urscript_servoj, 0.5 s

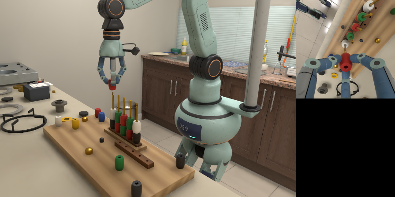R joints 10 10 98 2 64 -10, 449 -73 241, 0 1 -100, 100 0 0, 22, tips 0 -18 146, 16 9 146, -17 10 146. Torso joints 279. Base. Camera 909 625 450, -64 -70 -31, -74 67 4
servoj([0.1675, 0.1832, 1.7086, 0.0310, 1.1225, -0.1817])
rq_move(216)
set_thumb([0.000, -0.018, 0.146])
set_index([0.016, 0.009, 0.146])
set_middle([-0.017, 0.010, 0.146])
set_torso([0.279])
set_base([0.000, 0.000, 0.0000])

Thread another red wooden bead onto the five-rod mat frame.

servoj([0.1507, 0.1609, 1.7581, -0.0018, 1.0580, -0.1504])
rq_move(243)
set_thumb([0.000, -0.008, 0.141])
set_index([0.003, 0.002, 0.139])
set_middle([-0.004, 0.002, 0.139])
set_base([0.000, 0.000, -0.0001])
